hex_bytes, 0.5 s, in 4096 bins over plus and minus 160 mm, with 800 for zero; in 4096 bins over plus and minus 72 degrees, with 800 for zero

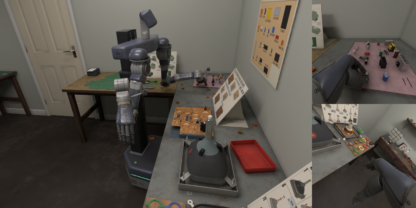R -149 524 716, 0 100 0, 14 0 -99, 96, tips 15 -12 123, 21 106 124, 4 106 125, -13 107 122, -28 104 102. L 441 672 1677, 56 81 18, 16 11 -98, 1, tips 15 -36 124, 16 -60 126, 7 -44 67, -10 -42 59, -22 -40 53. Base. Camera 1443, -3 46 89, 100 6 0

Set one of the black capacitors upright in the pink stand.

800800800800800800000800800800800800800800800800800800800800800800800800800800800800EE87F587781B7EC785817800800800800800800800800800800800800
